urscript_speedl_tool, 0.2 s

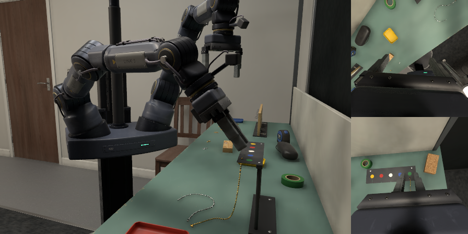R 133 140 509, 58 79 -20, -33 0 -94, 25. L 150 5 840, 0 100 0, -91 0 -42, 110. Camera 328, 0 17 99, 100 0 0

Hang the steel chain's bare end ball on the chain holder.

speedl(in_tool([-0.001, -0.002, -0.002, 0.00, 0.00, 0.00]), a=5) # right
rq_move(198) # right
speedl(in_tool([0.000, 0.000, 0.000, 0.00, 0.00, 0.00]), a=5) # left
rq_move(0) # left
